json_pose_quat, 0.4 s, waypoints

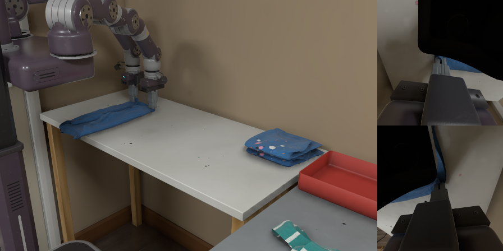R 544 25 25, -3 0 -100, 100 0 -3, 3. L 538 148 27, -5 0 -100, -100 0 5, 3. Base. Camera -561 -1235 624, 67 64 -38, 69 -73 0
{"right": {"position": [0.544, 0.025, 0.025], "rotation": [0.011, -0.706, -0.708, 0.009], "gripper": 0.003}, "left": {"position": [0.538, 0.148, 0.027], "rotation": [0.015, 0.706, -0.708, -0.017], "gripper": 0.003}, "base": [0.000, 0.000, 0.000]}

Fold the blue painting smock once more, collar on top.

{"right": {"position": [0.533, 0.025, 0.059], "rotation": [0.002, -0.706, -0.708, 0.002], "gripper": 0.000}, "left": {"position": [0.528, 0.148, 0.060], "rotation": [0.009, 0.707, -0.707, -0.008], "gripper": 0.002}}
